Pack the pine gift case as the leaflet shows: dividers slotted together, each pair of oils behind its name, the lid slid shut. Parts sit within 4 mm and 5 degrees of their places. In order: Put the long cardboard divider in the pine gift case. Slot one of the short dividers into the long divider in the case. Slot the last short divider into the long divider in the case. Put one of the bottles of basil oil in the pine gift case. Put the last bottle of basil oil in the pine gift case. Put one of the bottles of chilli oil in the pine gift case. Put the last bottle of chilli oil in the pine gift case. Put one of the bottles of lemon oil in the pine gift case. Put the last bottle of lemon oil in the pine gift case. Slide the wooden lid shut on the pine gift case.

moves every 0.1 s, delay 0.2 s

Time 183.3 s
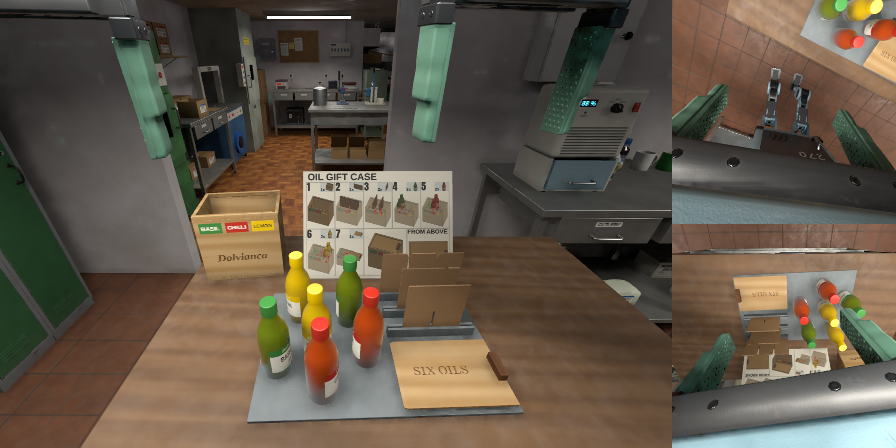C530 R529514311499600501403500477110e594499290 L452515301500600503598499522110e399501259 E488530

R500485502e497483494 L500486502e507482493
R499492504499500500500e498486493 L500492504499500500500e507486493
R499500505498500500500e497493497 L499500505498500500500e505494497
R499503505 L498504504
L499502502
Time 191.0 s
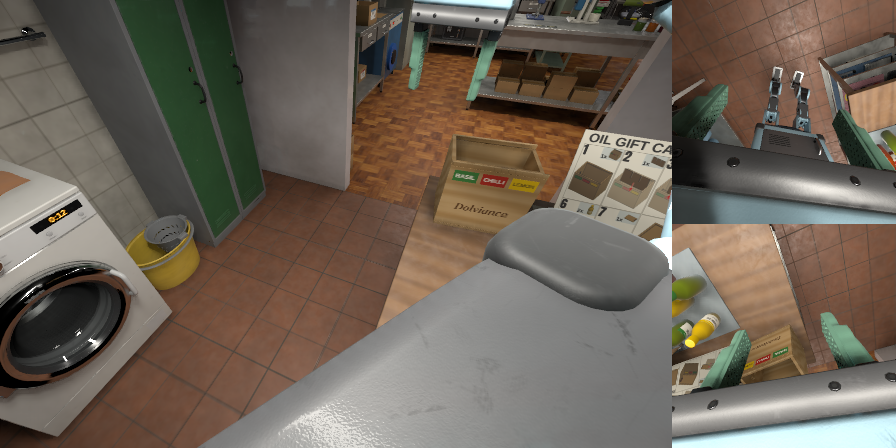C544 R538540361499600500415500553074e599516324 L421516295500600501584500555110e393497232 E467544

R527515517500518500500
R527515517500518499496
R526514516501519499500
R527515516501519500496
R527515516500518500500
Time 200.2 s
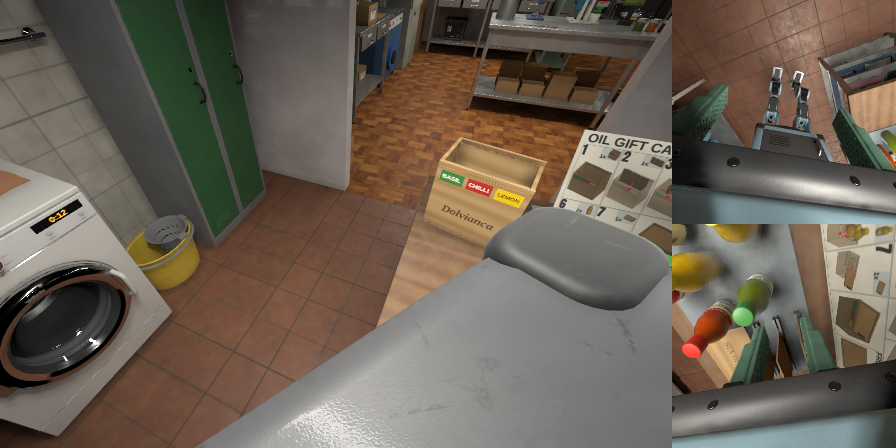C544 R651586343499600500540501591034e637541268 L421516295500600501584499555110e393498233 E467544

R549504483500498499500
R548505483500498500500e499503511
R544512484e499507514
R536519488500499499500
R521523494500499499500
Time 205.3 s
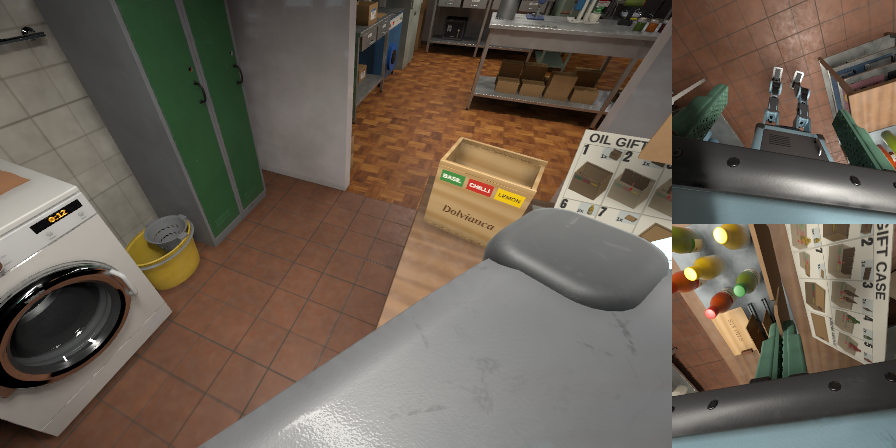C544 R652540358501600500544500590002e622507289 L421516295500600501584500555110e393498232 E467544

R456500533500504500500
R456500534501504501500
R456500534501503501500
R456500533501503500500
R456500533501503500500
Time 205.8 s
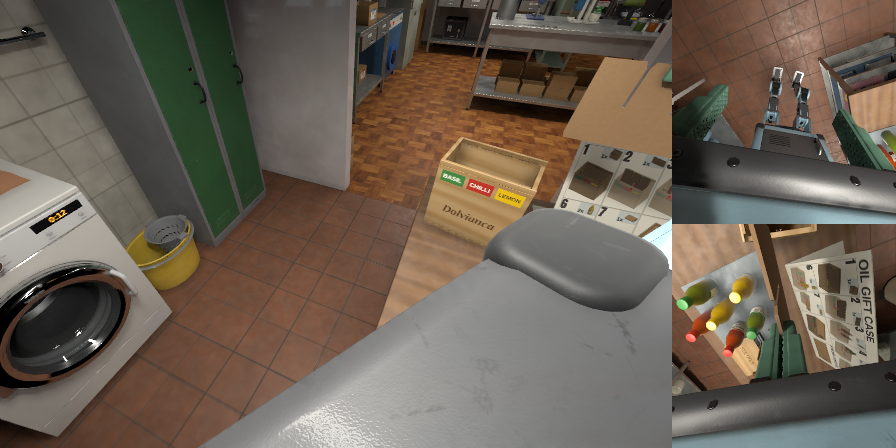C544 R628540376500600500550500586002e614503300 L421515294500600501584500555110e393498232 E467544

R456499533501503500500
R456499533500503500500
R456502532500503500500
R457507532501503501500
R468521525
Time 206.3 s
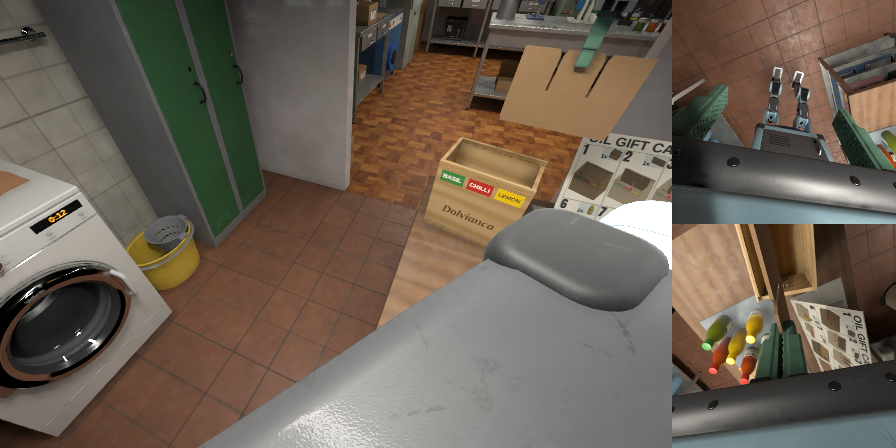C544 R603540393501600499555500583002e597501317 L421515295500600501584500555110e393498232 E467544

R483538514500501500500
R494541505
R499533501
R500518500
R500506500
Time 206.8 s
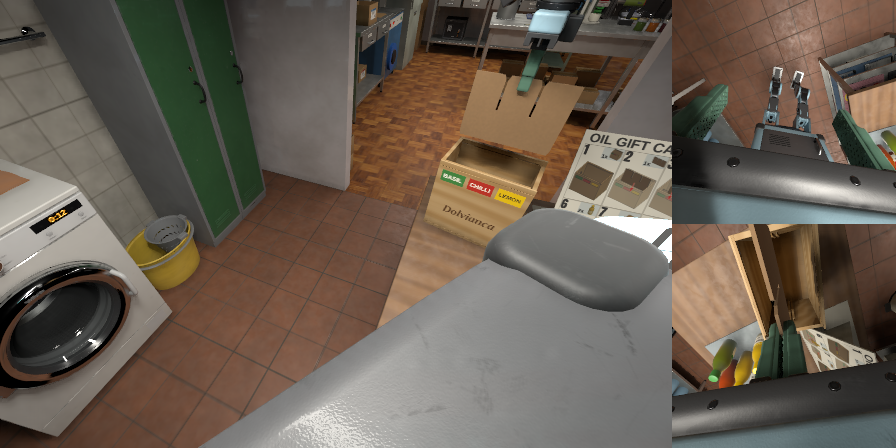C544 R591555402501600499558500582002e588505325 L421515294500600501584500555110e393498232 E467544

hold
hold
hold
hold
hold
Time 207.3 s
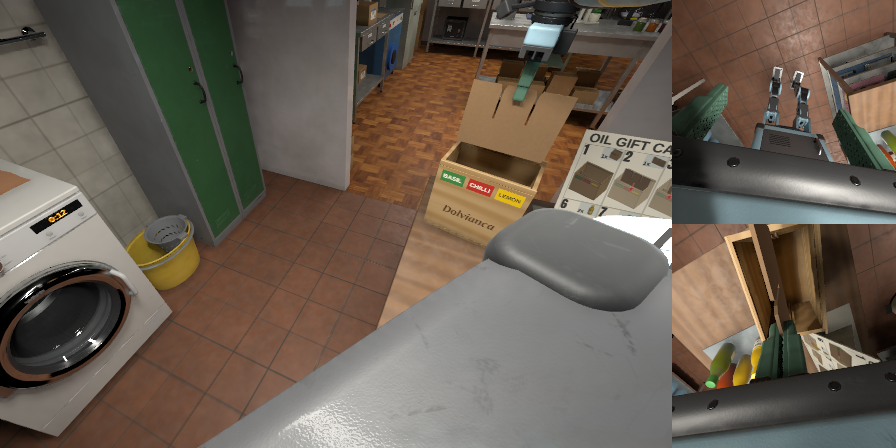C544 R591558402500600500558500582002e590506325 L421515295500600501584500555110e393498232 E467544

R501500500
hold
hold
R501510499500501500500
R503519498500502501500
R503524499
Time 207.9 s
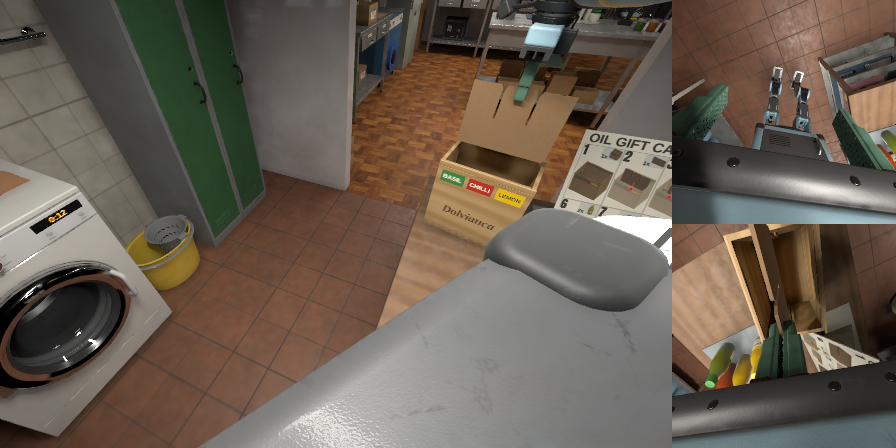C544 R592559402500600500558500581002e590506325 L421515295500600501584500555110e393498232 E467544

R501524500
R500525500
R500524500
R500525500
R500525500
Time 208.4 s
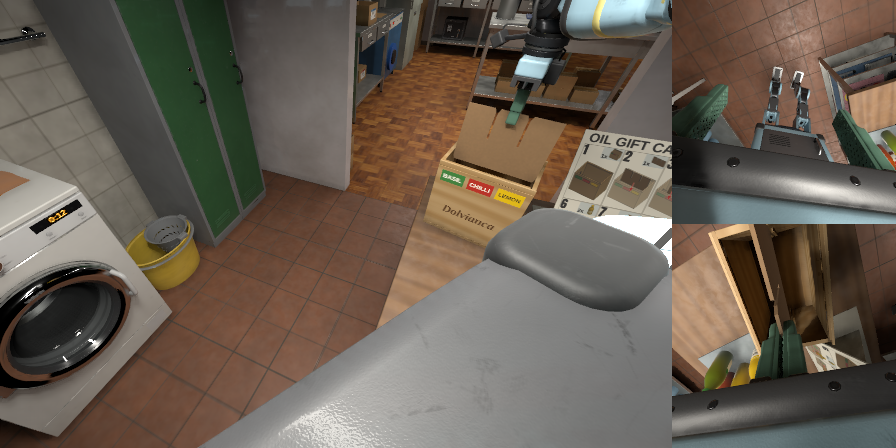C544 R592572402499600500559501581002e594510325 L421515295500600501584500555110e393498232 E467544

R500524500
R500525500
R500531500
R500536501
R500539501
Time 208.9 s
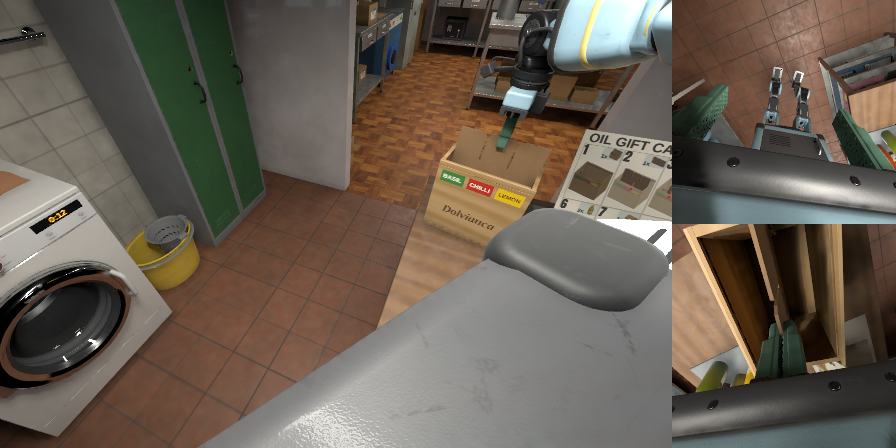C544 R592586401499600500559501580002e596514326 L421515295500600501584500555110e393498232 E467544

R500538500
R500532500
R500524500501500500500
R500519500
R500516500
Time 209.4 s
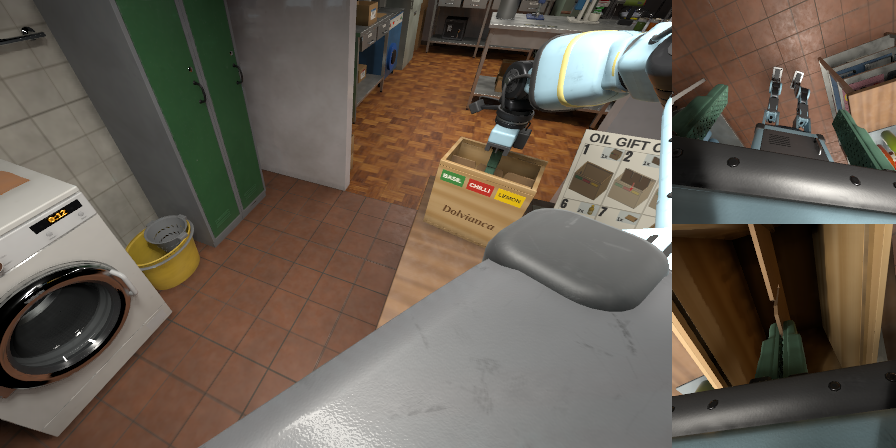C544 R593605401499600500559501580002e596522329 L421515294500600501584500555110e393498232 E467544

R500515500
R500514501
R500509501
hold
hold
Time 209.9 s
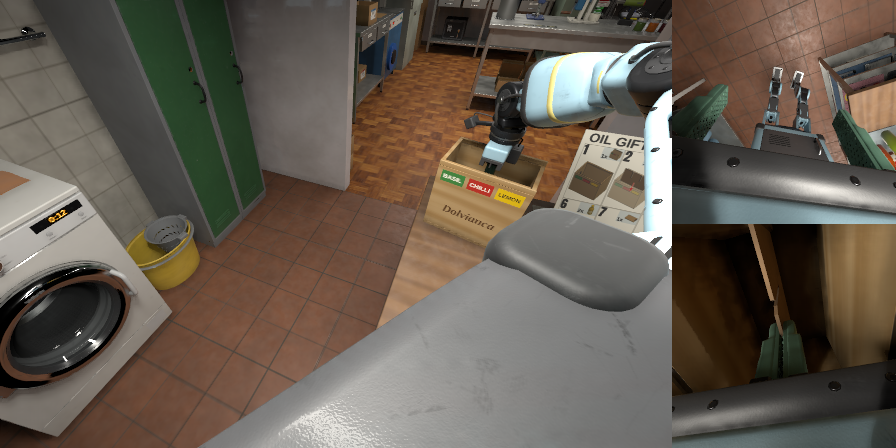C544 R593613401499600500559500580002e595526331 L421515295500600501584500555110e393498232 E467544

R500502500
hold
R500500501
hold
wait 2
R500501500500500500518
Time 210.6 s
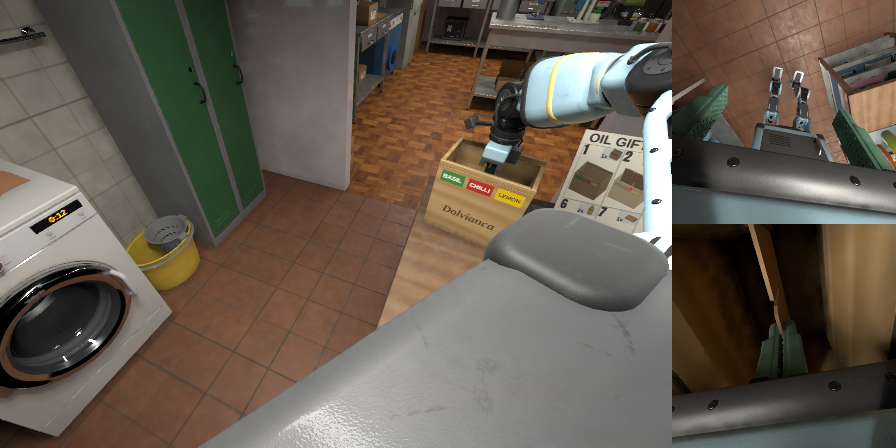C544 R593613402499600500559500580002e595527331 L421515295500600501584500555110e393498232 E467544

hold
hold
hold
hold
hold
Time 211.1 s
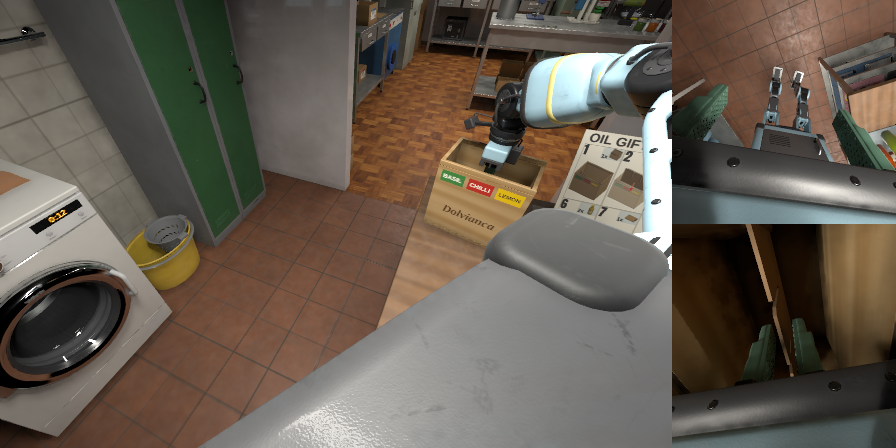C544 R593613401499600500559500580020e595527331 L421515294500600501584500555110e393498232 E467544

R500484500
R500468500
R500455500
R500449499
R500446499
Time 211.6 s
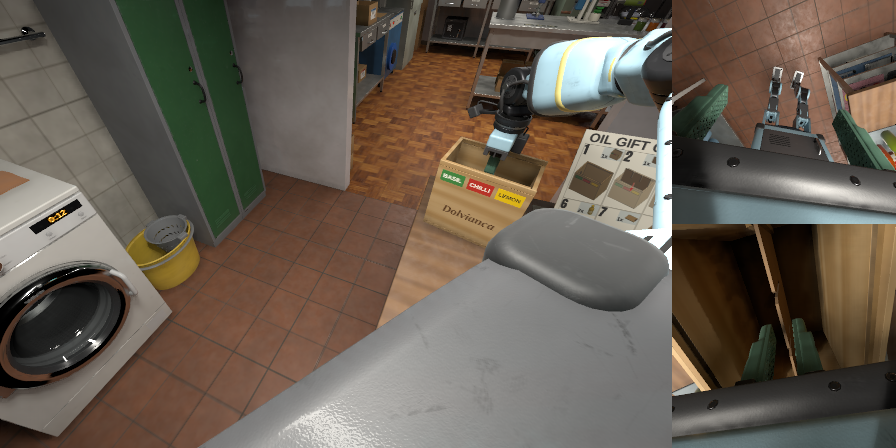C544 R593604401499600500559500581020e596523330 L421515294500600501584500555110e393498232 E467544

R501446499
R503447497
R507449493500500499505
R517457484500499499500
R527467474499498500500
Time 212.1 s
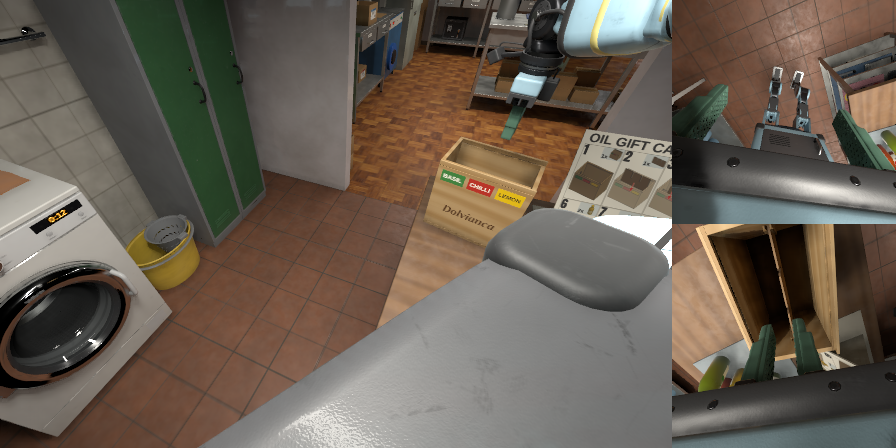C544 R593575401499600500559500581021e596512324 L421515295500600501584500555110e393498232 E467544

R535482468499497500500
R538494465499497500500
R539500463499496500500
R539502462500496500504
R539502462500497500500e522497463
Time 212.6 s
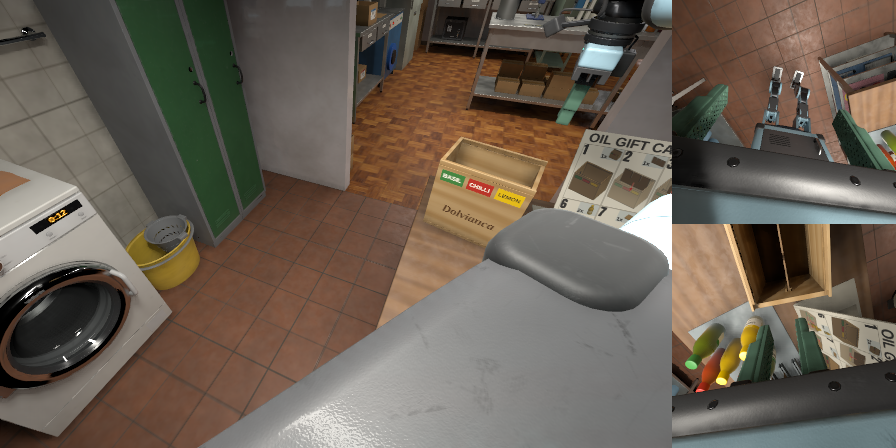C544 R610563385499600500555500583025e609507310 L421515295500600501584499555110e393498232 E467544

R540502461499497499500
R540502461499496499500
R539502462499496500500
R540501462499497500500
R540501462499497500505
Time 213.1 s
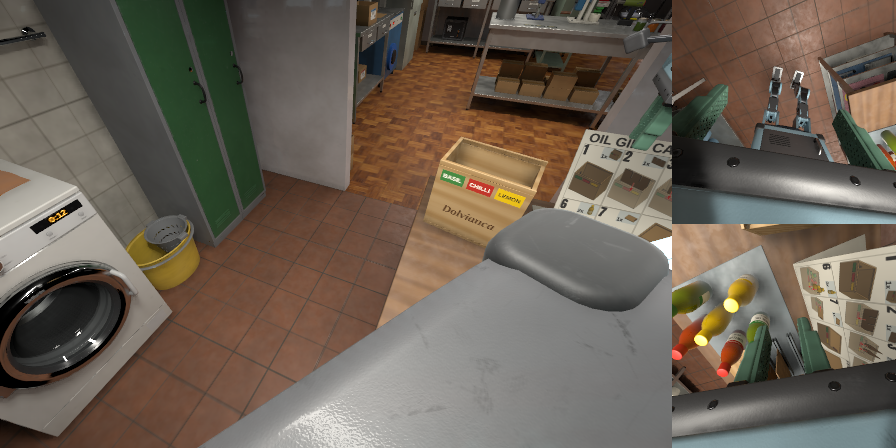C544 R631564365500600501549500587029e621506290 L421515295500600501584499555110e393498232 E467544

R539501462499496500500
R539501462500496500500
R539501462500497500500
R539501462499497499500
R539502463499497499500
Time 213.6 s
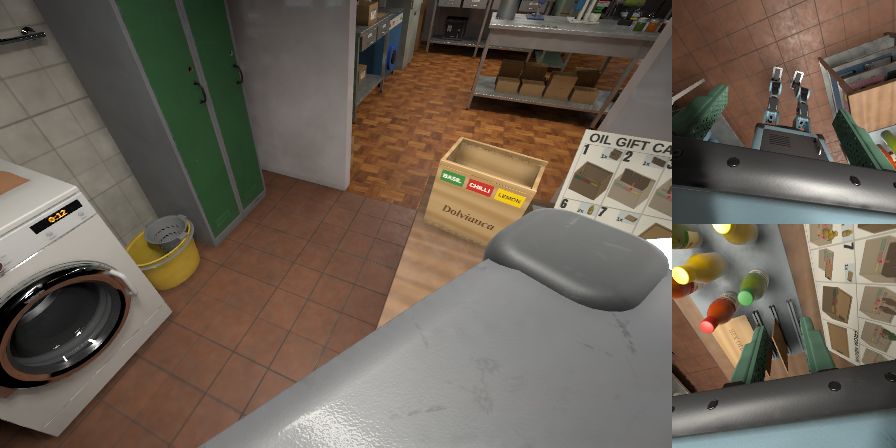C544 R653564344499600501543500590034e626506273 L421515295500600501584499555110e393498232 E467544

R539503463500497500500
R537510464500497500500
R534519467499497500500
R525533476499497500500
R515545486
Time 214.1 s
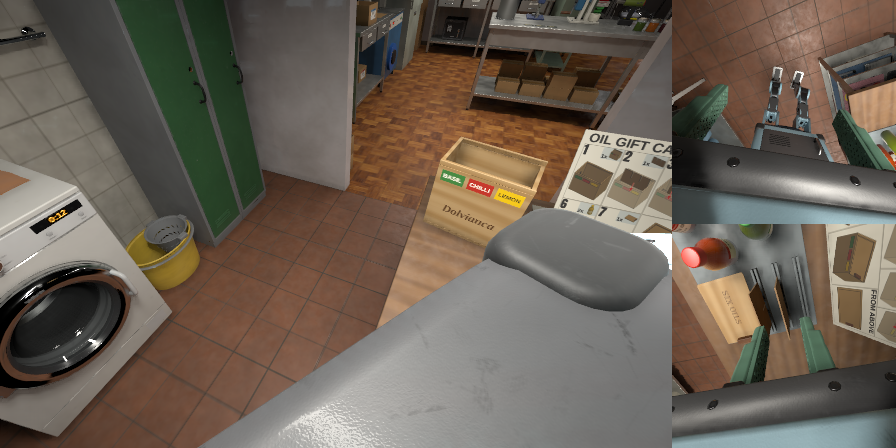C544 R674567325500600500537500593034e629510262 L421515295500600501584499555110e393498232 E467544

R507551494
R503550498
R500542500
R500530500
R500516500
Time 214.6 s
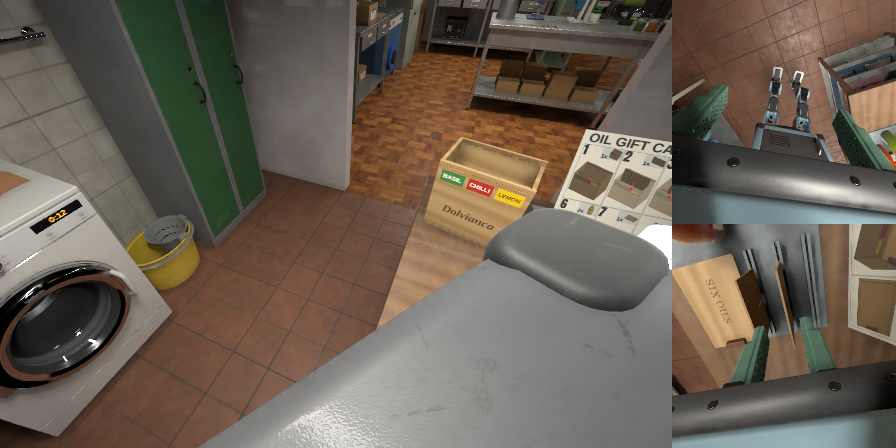C544 R680592319500600500535500594034e633521259 L421515295500600501584500555110e393498232 E467544

hold
hold
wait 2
R500500500
R499505500500500500490
R499515500
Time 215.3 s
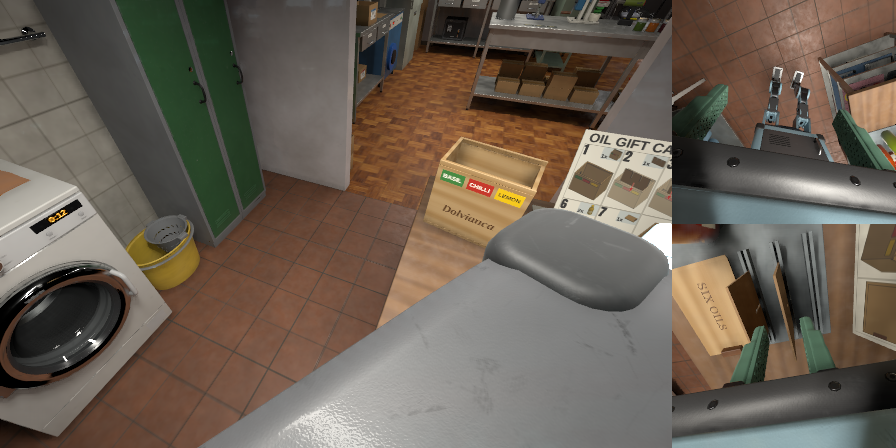C544 R680598319500600500535500594034e634524260 L421515295500600501584500555110e393498232 E467544

R499523500500500500494
R499524501
R499522501
R500520500
R501516499
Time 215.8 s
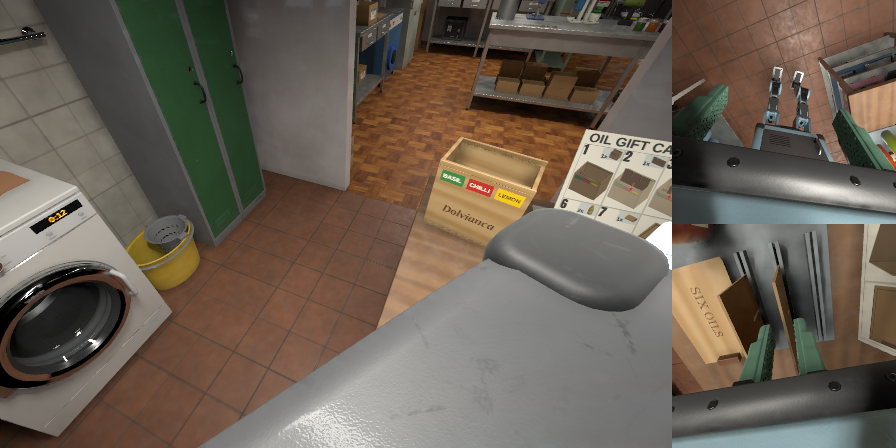C544 R680606319500600500536500593022e635527261 L421515295500600501584500555110e393498232 E467544

R500508500
hold
hold
R500499500500500500478
R500500500
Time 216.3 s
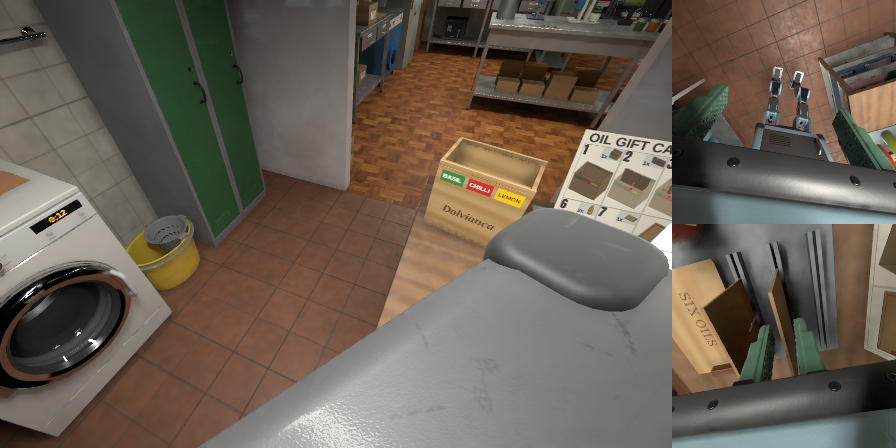C544 R680613319500600500536500593022e635530262 L421515295500600501584500555110e393498232 E467544

hold
hold
hold
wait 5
R499487500e499497495
R499473500
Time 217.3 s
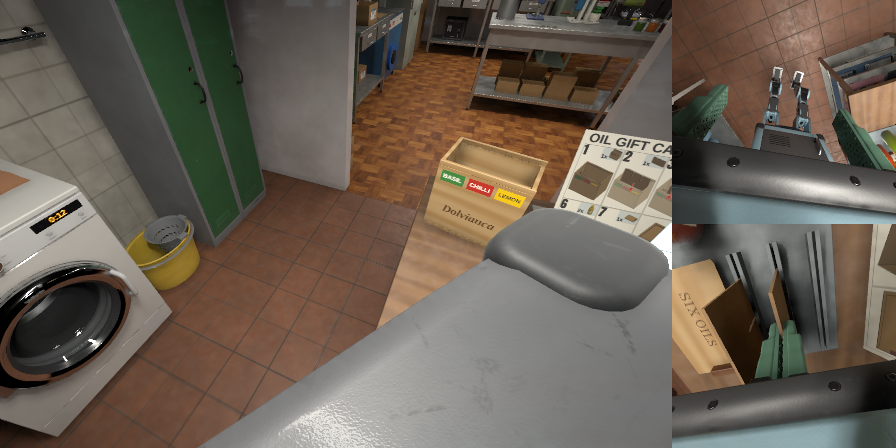C544 R680613319500600500536500593002e635530262 L421515295500600501584500555110e393498232 E467544

R500463499
R500458499
R500452500
R500448500
R499447501
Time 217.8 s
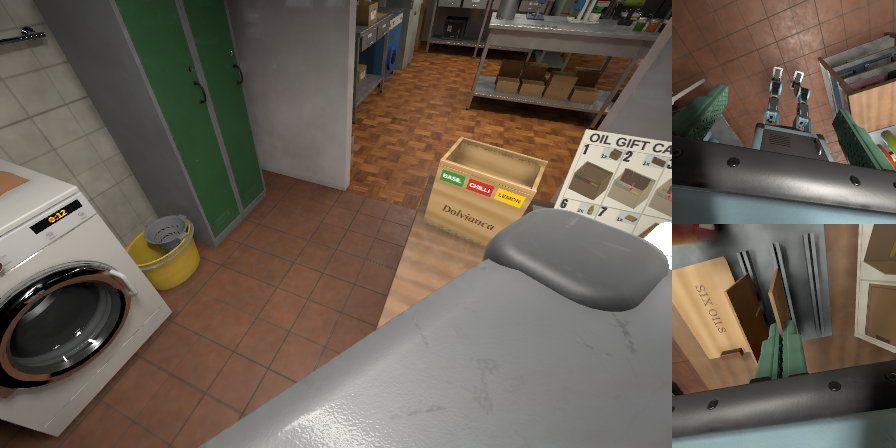C544 R680598319500600500535500594002e634524259 L421515295500600501584500555110e393498232 E467544

R497448502501499500500
R491451508500496500500
R482456516500493500500
R472470525500489500500e495489509
R465484532500486500500
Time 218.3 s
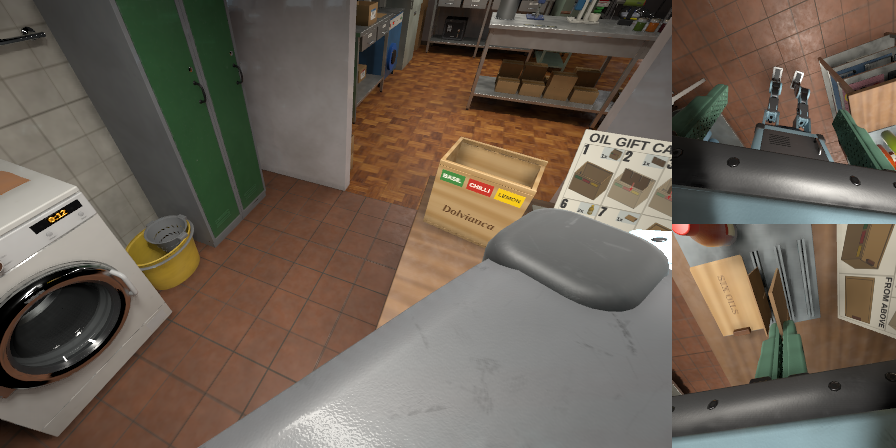C544 R678569320500600500533500594002e630512259 L421515295500600501584500555110e393498232 E467544

R462494535500485500500
R461498536500485501500
R460500536500485501500
R460500536500484500500
R460500536500484500500
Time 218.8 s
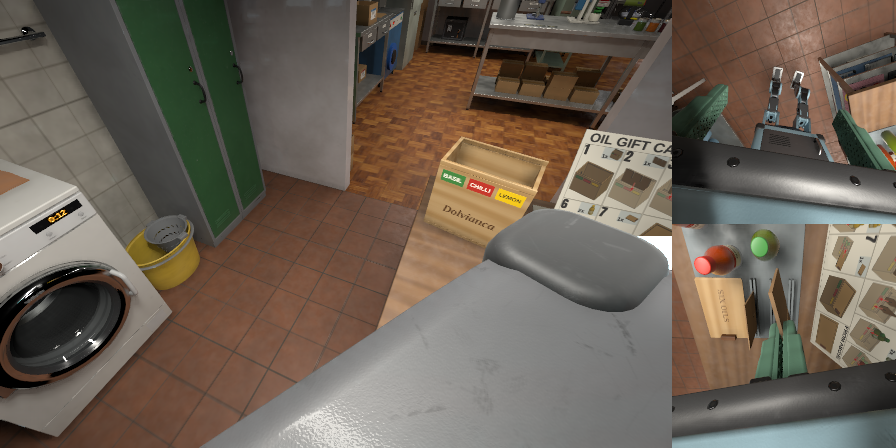C544 R659560336500600500508500600002e627507266 L421515294500600501584500555110e393498232 E467544

R460500535500485500500
R461500535501485500500
R460499536501484500500
R460500536500484500500
R460500536500484501500
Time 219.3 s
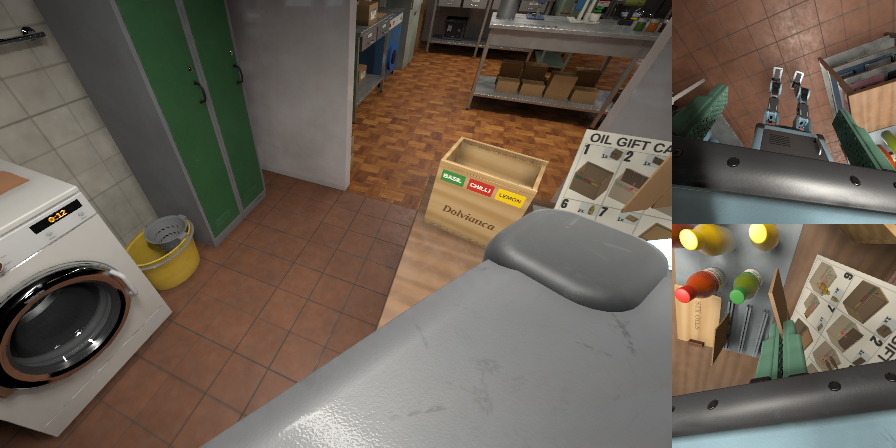C544 R637560356501600500479500598002e625507279 L421515294500600501584500555110e393498232 E467544

R460500536500485501500
R461499535500485500500
R462499533501485500500
R464499531501486500500
R466499530501487500500
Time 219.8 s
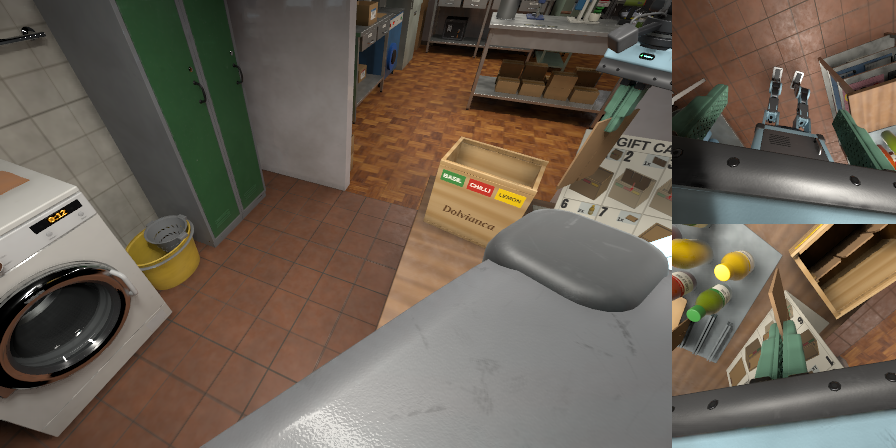C544 R615560375500600499451500587002e620512298 L421515294500600501584500555110e393498232 E467544

R466499530500487500500
R465499531500486500500
R463500532501486500500
R464499531501486501500
R470499525501489501500
